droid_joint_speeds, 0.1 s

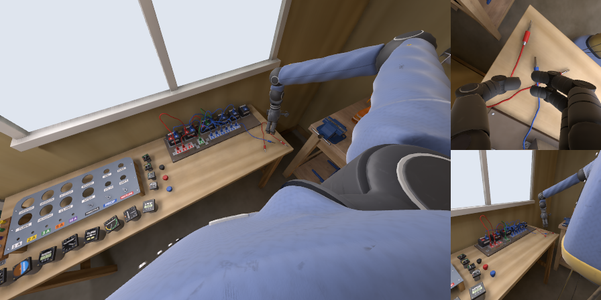R joints 89 64 -119 92 -72 1 -8, 612 -604 81, -22 -5 -97, -58 81 9, 16, tips 0 -20 158, 15 18 160, -15 19 160. Torso joints 922. Base. Head -24 57. Camera 122 -39 875, 50 -21 -84, -40 -92 0

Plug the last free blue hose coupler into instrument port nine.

[0.02, -0.27, -0.15, 0.03, -0.32, -0.14, -0.59, 0.89, 0.000, 0.000, 0.000, 0.000, 0.000, 0.000, 0.000, 0.000, 0.000, 0.000, 0.000, 0.000, 0.00, 0.00, 0.00]
